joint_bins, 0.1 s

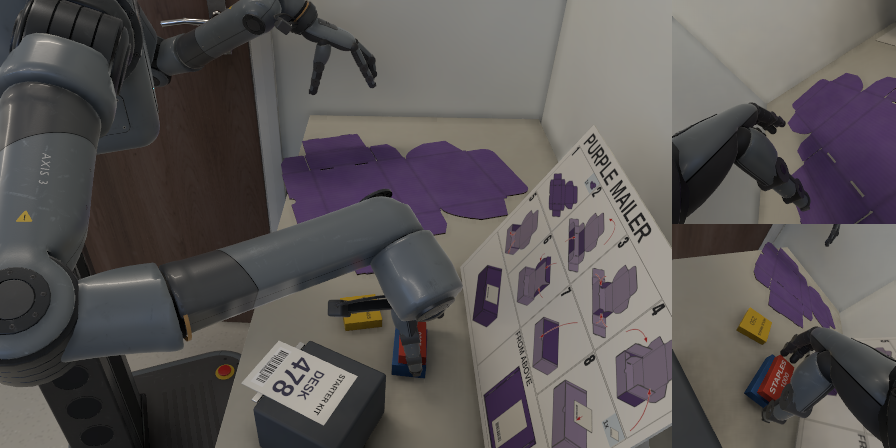R joints -25 61 11 118 89 -63 -63, 400 -395 819, 12 -6 -99, 42 91 -1, 79, tips 16 -2 124, 28 94 125, 6 94 125, -17 94 121. L joints 6 39 -23 138 18 -85 36, 488 167 948, 8 -2 -100, -98 18 -9, 96, tips 17 13 122, 29 -106 123, 6 -107 125, -18 -107 121. Torso joints 650. Base. Camera 146 -865 1394, 24 77 -59, 95 -31 -2

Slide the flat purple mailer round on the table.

126 131 136 134 131 124 133 209 128 128 128 128 128 128 128 128 128 128 128 128 128 128 128 128 128 128 128 255 128 128 128 128 128 128 128 128 128 128 128 128 128 128 128 128
